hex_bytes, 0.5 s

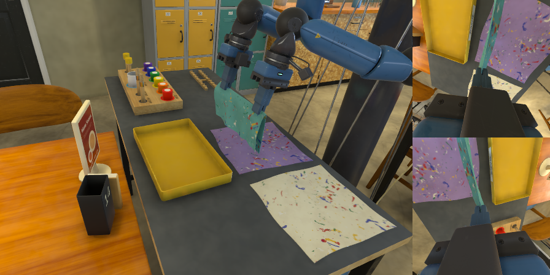R 79 335 826, -23 97 -12, -86 -26 -45, 2. L 161 335 671, -23 97 -12, 85 26 45, 2. Base. Camera 509, 3 54 84, 100 -5 0

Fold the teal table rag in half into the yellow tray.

7C1C3A9476707D1877FFF84336C95499082E87FFEB800800800
